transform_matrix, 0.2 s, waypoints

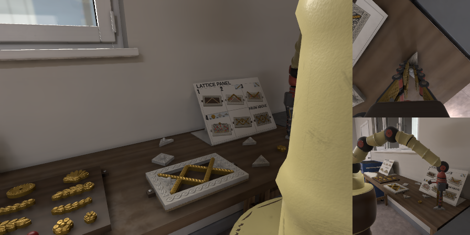R 539 -515 836, 0 0 -100, -67 -75 0, 11. Base. Camera -51 256 1160, 91 -32 -27, -35 -94 -5
matrix: 0.746 -0.666 0.005 0.539 -0.666 -0.746 -0.001 -0.515 0.004 -0.002 -1.000 0.836; gripper: 0.011
base: 0.000 0.000 0.000

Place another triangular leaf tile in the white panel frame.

matrix: 0.746 -0.666 0.006 0.538 -0.666 -0.746 -0.002 -0.515 0.005 -0.003 -1.000 0.836; gripper: 0.000
